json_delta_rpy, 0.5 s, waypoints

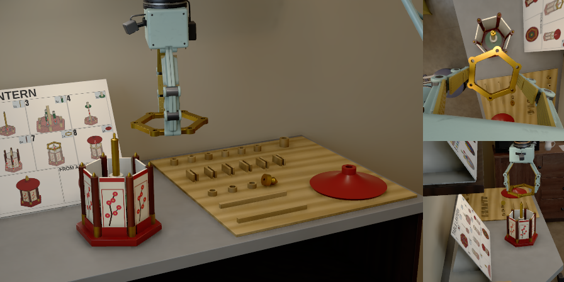R 763 306 246, 0 -1 -100, 96 -30 0, 140. Camera -580 852 675, 86 -41 -31, -44 -90 0

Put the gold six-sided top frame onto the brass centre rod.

{"arm": {"position": {"x": 18.0, "y": 112.7, "z": -14.4}, "rotation": {"roll": 0.8, "pitch": -0.2, "yaw": -8.3}, "grip": 0.74}}
